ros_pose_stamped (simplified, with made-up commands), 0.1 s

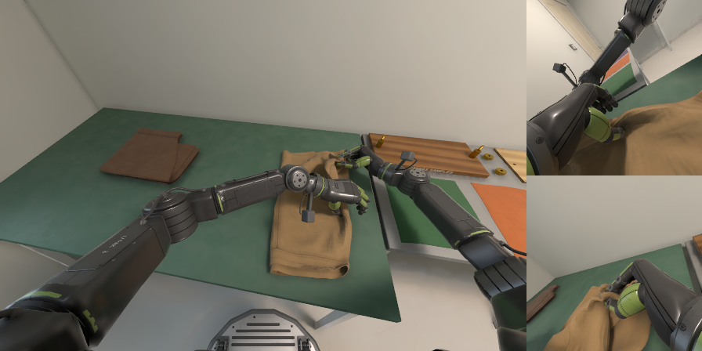R 607 -261 831, 18 93 -32, 98 -14 14, 2, tips 16 26 124, 23 43 123, 6 43 124, -10 43 56, -22 41 51. L 416 -258 795, 0 -44 -90, 4 90 -44, 40, tips 15 -20 125, 21 -75 125, 4 -74 126, -13 -74 121, -28 -77 109. Base. Head 0 48. Camera 101 -3 1308, 67 0 -75, 0 -100 0
right_pose: {position: {x: 0.6072, y: -0.2612, z: 0.8307}, orientation: {x: -0.586, y: -0.560, z: -0.476, w: 0.340}}
right_gripper: {position: 0.0021}
right_thumb: {thumb_x: 0.0155, thumb_y: 0.0259, thumb_z: 0.1237}
right_index: {index_x: 0.0227, index_y: 0.0429, index_z: 0.1230}
right_middle: {middle_x: 0.0060, middle_y: 0.0433, middle_z: 0.1238}
right_ring: {ring_x: -0.0105, ring_y: 0.0432, ring_z: 0.0561}
right_little: {little_x: -0.0219, little_y: 0.0415, little_z: 0.0511}
left_pose: {position: {x: 0.4163, y: -0.2575, z: 0.7951}, orientation: {x: 0.020, y: 0.974, z: -0.225, w: 0.002}}
left_gripper: {position: 0.0396}
left_thumb: {thumb_x: 0.0149, thumb_y: -0.0196, thumb_z: 0.1245}
left_index: {index_x: 0.0211, index_y: -0.0745, index_z: 0.1249}
left_middle: {middle_x: 0.0039, middle_y: -0.0740, middle_z: 0.1257}
left_ring: {ring_x: -0.0128, ring_y: -0.0744, ring_z: 0.1214}
left_little: {little_x: -0.0275, little_y: -0.0767, little_z: 0.1095}
base: {forward: 0.0000, left: 0.0000, turn_left: 0.000}
head: {pan: -0.001, tilt: 0.839}

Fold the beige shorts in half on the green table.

right_pose: {position: {x: 0.6074, y: -0.2613, z: 0.8310}, orientation: {x: -0.586, y: -0.560, z: -0.476, w: 0.340}}
right_gripper: {position: 0.0000}
right_thumb: {thumb_x: 0.0181, thumb_y: 0.0559, thumb_z: 0.1127}
right_index: {index_x: 0.0186, index_y: 0.0324, index_z: 0.1177}
right_middle: {middle_x: 0.0041, middle_y: 0.0332, middle_z: 0.1166}
right_ring: {ring_x: -0.0107, ring_y: 0.0435, ring_z: 0.0560}
right_little: {little_x: -0.0213, little_y: 0.0407, little_z: 0.0514}
left_pose: {position: {x: 0.4132, y: -0.2723, z: 0.7953}, orientation: {x: 0.019, y: 0.974, z: -0.226, w: 0.003}}
left_gripper: {position: 0.0392}
left_thumb: {thumb_x: 0.0152, thumb_y: -0.0192, thumb_z: 0.1242}
left_index: {index_x: 0.0211, index_y: -0.0746, index_z: 0.1249}
left_ring: {ring_x: -0.0132, ring_y: -0.0737, ring_z: 0.1219}
left_little: {little_x: -0.0270, little_y: -0.0762, little_z: 0.1094}
